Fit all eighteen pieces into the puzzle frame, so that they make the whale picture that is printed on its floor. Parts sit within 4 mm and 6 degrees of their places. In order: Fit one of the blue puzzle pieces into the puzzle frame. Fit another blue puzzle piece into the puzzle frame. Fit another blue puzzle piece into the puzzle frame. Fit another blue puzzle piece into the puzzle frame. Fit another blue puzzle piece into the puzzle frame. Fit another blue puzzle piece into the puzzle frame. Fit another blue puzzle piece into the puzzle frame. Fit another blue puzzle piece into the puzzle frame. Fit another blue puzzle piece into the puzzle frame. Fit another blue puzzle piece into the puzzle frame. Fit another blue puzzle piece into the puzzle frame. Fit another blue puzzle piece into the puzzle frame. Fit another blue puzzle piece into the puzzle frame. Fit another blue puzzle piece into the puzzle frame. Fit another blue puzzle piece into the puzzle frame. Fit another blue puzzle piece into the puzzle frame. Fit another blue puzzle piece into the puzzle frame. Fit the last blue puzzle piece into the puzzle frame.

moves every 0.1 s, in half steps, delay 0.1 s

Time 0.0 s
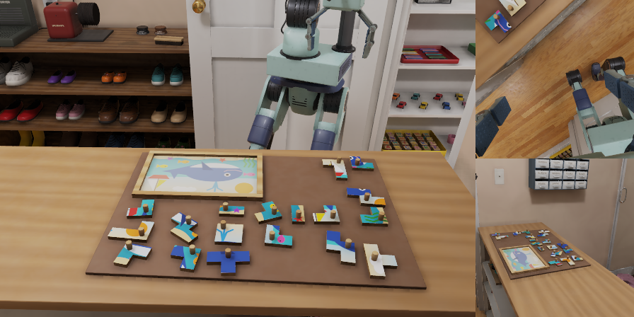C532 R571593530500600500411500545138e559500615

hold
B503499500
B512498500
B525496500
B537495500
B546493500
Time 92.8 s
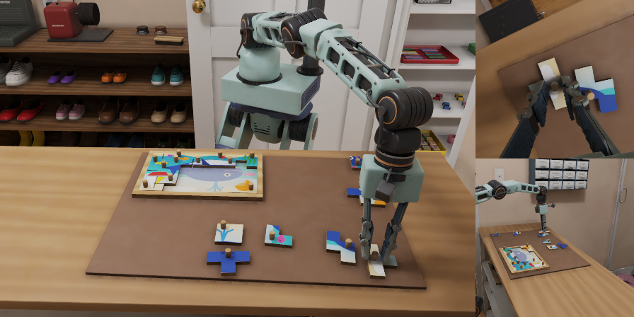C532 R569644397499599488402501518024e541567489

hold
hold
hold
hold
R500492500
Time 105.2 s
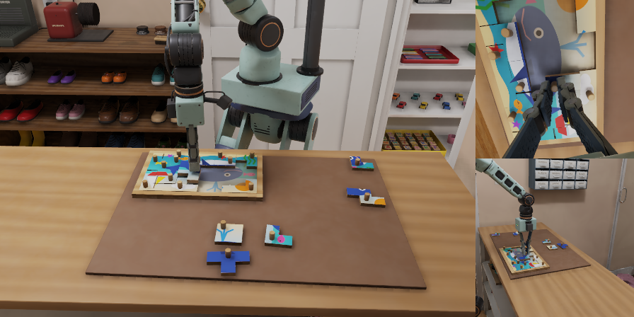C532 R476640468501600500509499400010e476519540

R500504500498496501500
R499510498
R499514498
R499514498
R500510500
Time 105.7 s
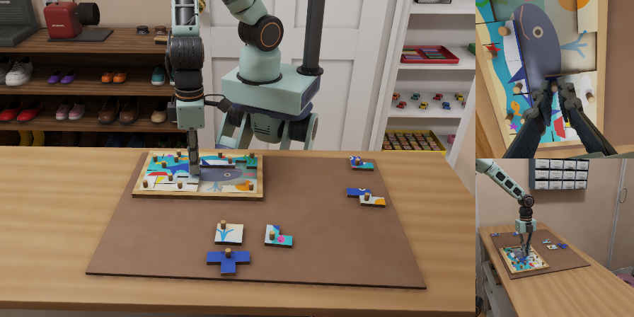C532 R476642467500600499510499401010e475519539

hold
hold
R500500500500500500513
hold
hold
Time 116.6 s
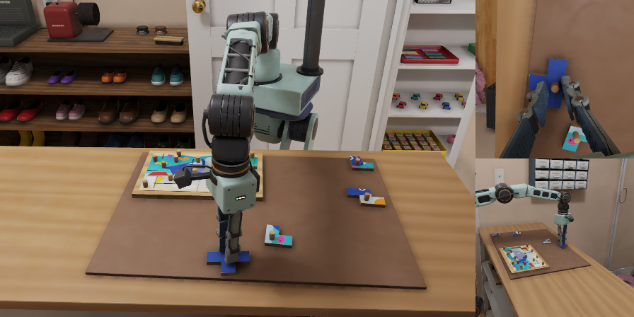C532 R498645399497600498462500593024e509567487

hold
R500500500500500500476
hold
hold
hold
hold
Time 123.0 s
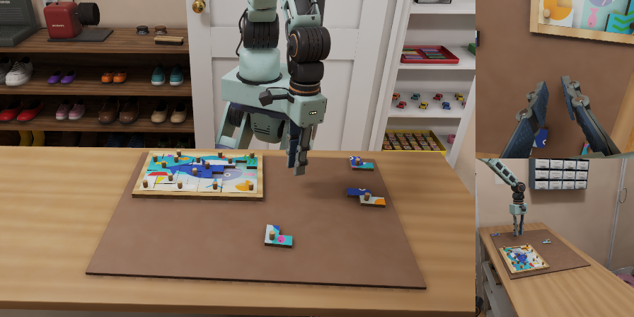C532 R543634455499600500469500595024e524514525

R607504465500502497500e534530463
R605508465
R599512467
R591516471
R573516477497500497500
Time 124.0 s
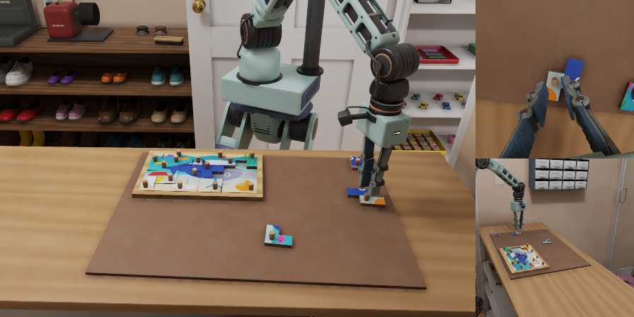C532 R577639443500600500469501595024e539527511

hold
hold
R500514500
R500526500
R500528500
R500520500
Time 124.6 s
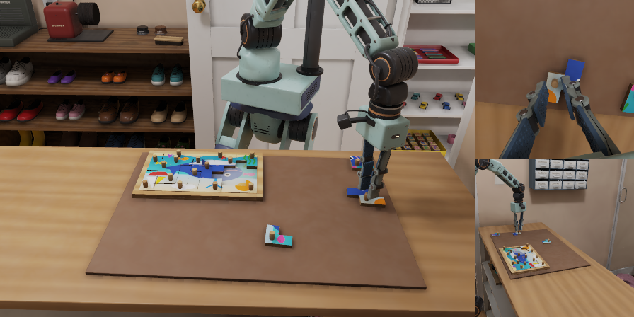C532 R577642443501600499469501595024e540528510

R498512501
hold
hold
hold
R500500500500500500476
hold
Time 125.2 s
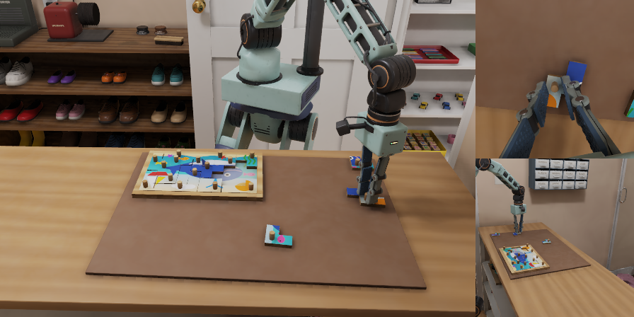C532 R577645443501600499469501595024e540529510

hold
hold
hold
hold
R500492500
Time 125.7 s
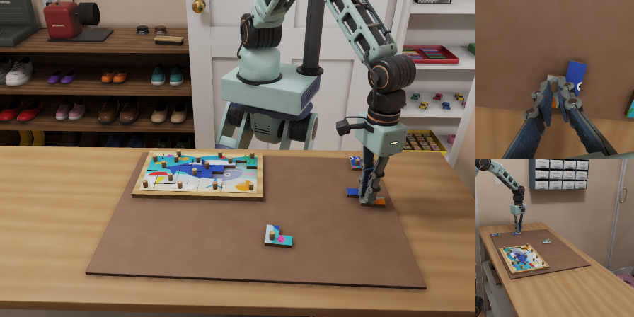C532 R577645443501600499469501595011e540529510

R500476500
R496460501
R489454502
R470460505
R442474513503498500500
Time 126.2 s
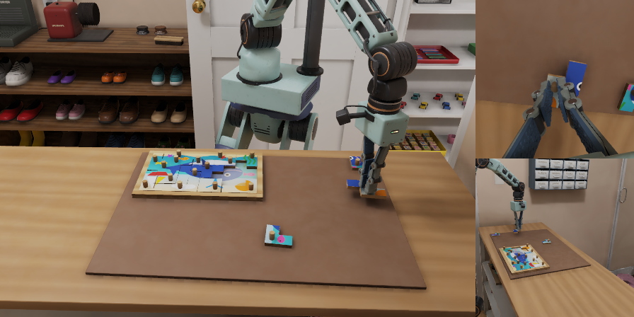C532 R575636444501600499469501595010e537524514

R417486517
R401494517500496500500
R392498519
R392500522501496502500
R392500522501496502500
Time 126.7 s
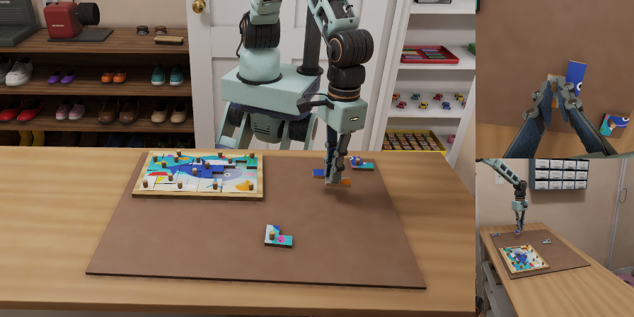C532 R551633449501600499467501594010e525516521

R391500521501496502500
R391500521e450486522
R394500521500496500500
R392500522
R394500521500496500500
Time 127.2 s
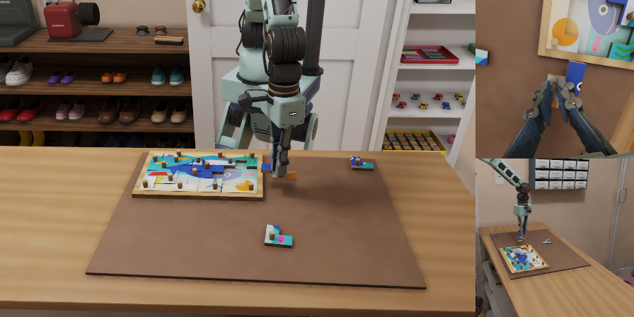C532 R524634454501600499464501593010e515513526

R401502520
R409504518501498502500
R434512512500498503500
R463528506
R486532502
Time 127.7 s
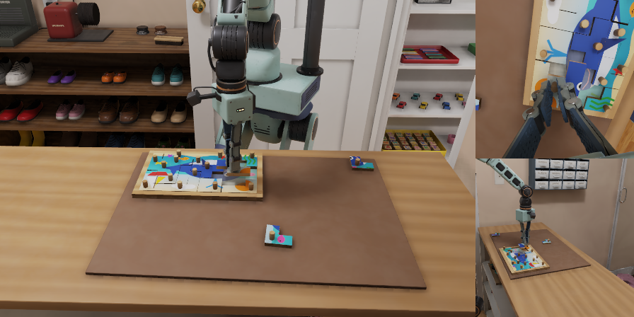C532 R499635460501600499461501592010e506512530

R497526500
R500512500500500500500
R501504502
hold
hold
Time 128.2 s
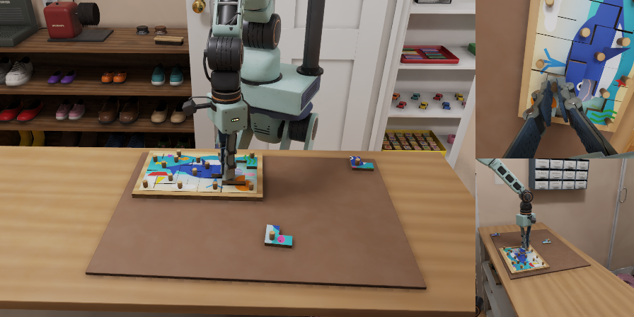C532 R497640460500600499461501592010e505513528

hold
R499502498
R499504498
R499510498
R500514500
R499512498
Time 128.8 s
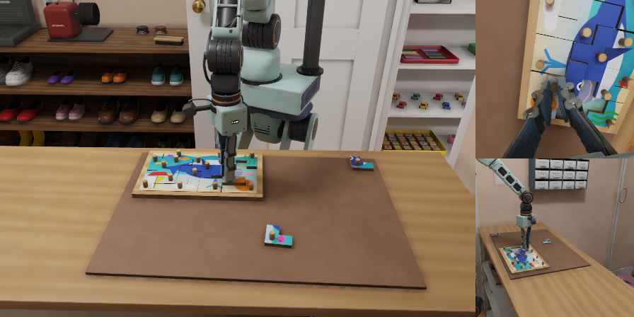C532 R497642460500600499461501592010e504514527

R499508498
R499506498
R500502500
hold
hold
R500500500500500500513
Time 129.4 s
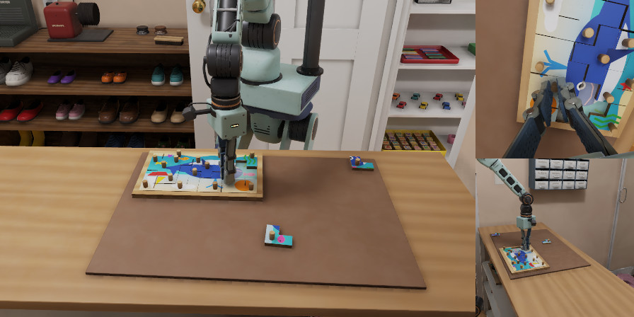C532 R496643460500600499461501592010e504515526

hold
hold
hold
R500490500
R500474500
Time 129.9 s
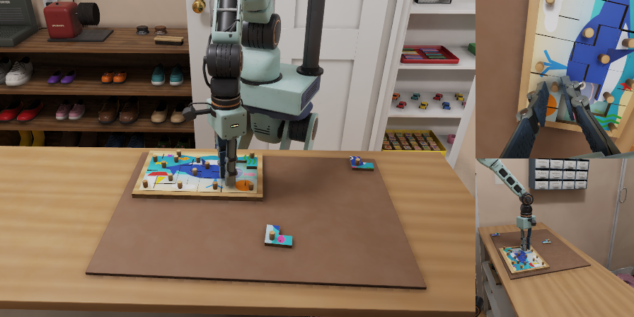C532 R496643460500600499461501592024e504514526

R503464495
R508464485
R517474464500502500500
R531484438500504500500
R543492415
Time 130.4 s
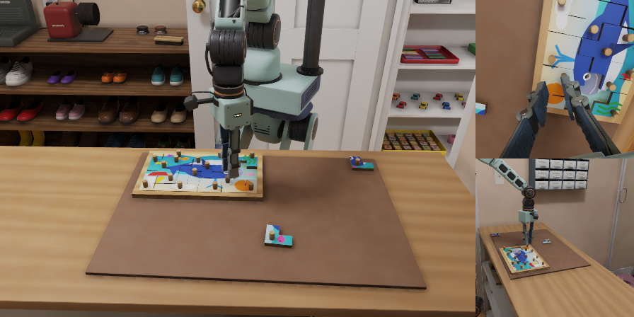C532 R499635454500600499462501593024e506513527

R550498399500504500500
R553504393500504500500
R554508392500504500500
R554512395
R548516406497504500500
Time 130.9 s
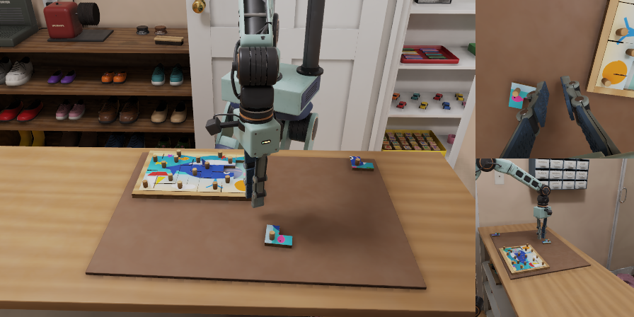C532 R514636423500600501465499594024e512533504

R536516429
R523514453497502500500
R510508475
R504504489
hold
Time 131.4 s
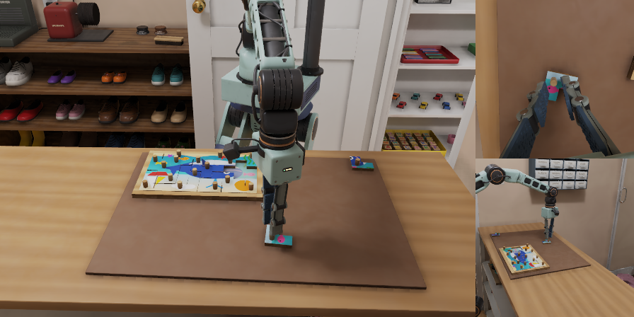C532 R520639411500600500467500595024e516544496

hold
hold
R500514500
R500526500
R500528500
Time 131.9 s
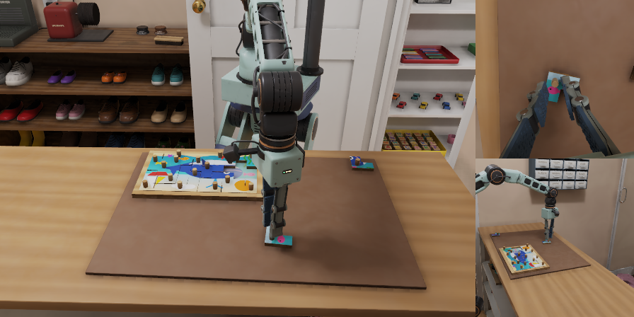C532 R520641411500600499467501595024e516544496

R500520500
R500512500
hold
hold
hold
R500500500500500500476
